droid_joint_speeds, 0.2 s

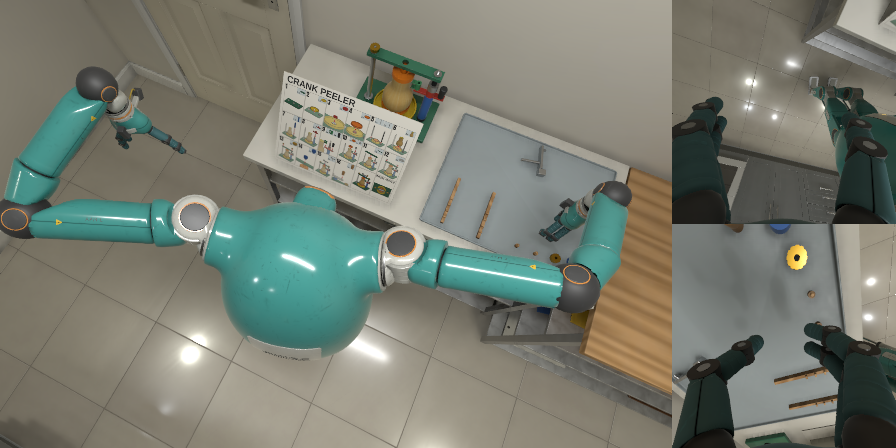R joints 86 122 -102 84 -66 72 7, 245 -688 111, 1 1 -100, -84 54 0, 45, tips 0 -32 145, 12 30 146, -12 30 147. L joints 105 127 -70 127 -60 104 -63, 232 430 277, 0 0 -100, 0 -100 0, 126, tips 0 75 145, 12 -74 147, -12 -74 147. Torso joints 476. Base. Camera -169 -118 1131, 30 5 -95, 16 -99 0

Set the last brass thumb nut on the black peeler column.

[-0.09, 0.00, -0.36, -0.36, 0.28, -0.23, -1.23, 0.65, 0.000, 0.000, 0.000, 0.000, 0.000, 0.000, 0.000, 0.000, 0.000, 0.00, 0.00, 0.00, 0.00, 0.00, 0.00, 0.00, 0.00, 0.000, 0.000, 0.000, 0.000, 0.000, 0.000, 0.000, 0.000, 0.000, 0.000, 0.000, 0.000, 0.00]
